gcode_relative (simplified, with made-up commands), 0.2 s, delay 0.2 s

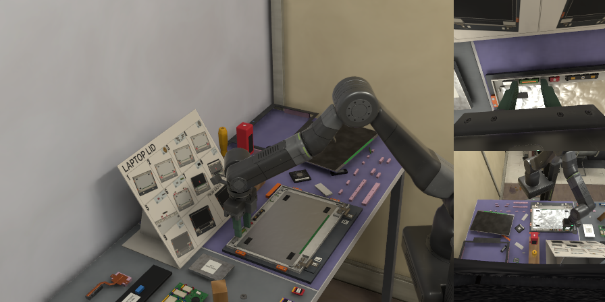R 99 612 35, 0 0 -100, 86 -50 0, 40. Base. Camera -1283 527 1142, 85 7 -52, 4 -100 -7

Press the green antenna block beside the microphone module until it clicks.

G91 G1 X-0.2 Y-0.6 Z0.2 A0.5 B0.3 C0.0 S0.0
